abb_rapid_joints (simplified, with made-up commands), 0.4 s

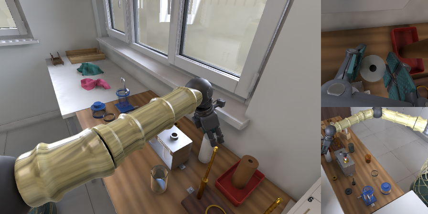R joints 116 73 62 69 80 69 38, 787 -892 139, 33 -30 -89, -66 -75 1, 47. Torso joints 524. Camera 298 -979 572, 67 48 -56, 61 -79 4
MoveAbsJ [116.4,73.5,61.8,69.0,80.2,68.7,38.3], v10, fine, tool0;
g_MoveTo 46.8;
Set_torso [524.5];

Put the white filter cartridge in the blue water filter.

MoveAbsJ [117.5,73.3,62.0,69.0,80.2,70.0,38.0], v40, fine, tool0;
g_MoveTo 37.0;
